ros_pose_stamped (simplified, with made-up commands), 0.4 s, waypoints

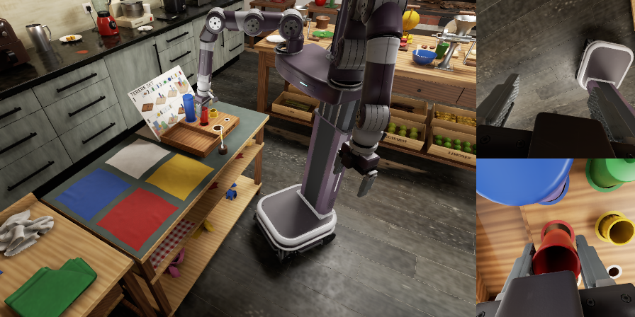R 429 -428 123, 11 -15 -98, -82 -57 0, 53. L 261 485 336, 0 0 -100, 0 -100 0, 94. Base. Camera 799 868 931, -31 -69 -66, -91 42 -2
right_pose: {position: {x: 0.4294, y: -0.4280, z: 0.1230}, orientation: {x: 0.883, y: -0.461, z: 0.082, w: 0.040}}
right_gripper: {position: 0.0531}
left_pose: {position: {x: 0.2611, y: 0.4850, z: 0.3363}, orientation: {x: 1.000, y: 0.000, z: -0.001, w: 0.000}}
left_gripper: {position: 0.0940}
base: {forward: 0.0000, left: 0.0000, turn_left: 0.000}

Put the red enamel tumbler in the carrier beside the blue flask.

right_pose: {position: {x: 0.4297, y: -0.4292, z: 0.1101}, orientation: {x: 0.883, y: -0.461, z: 0.079, w: 0.040}}
right_gripper: {position: 0.0479}
left_pose: {position: {x: 0.2611, y: 0.4848, z: 0.3363}, orientation: {x: 1.000, y: 0.000, z: -0.001, w: 0.001}}
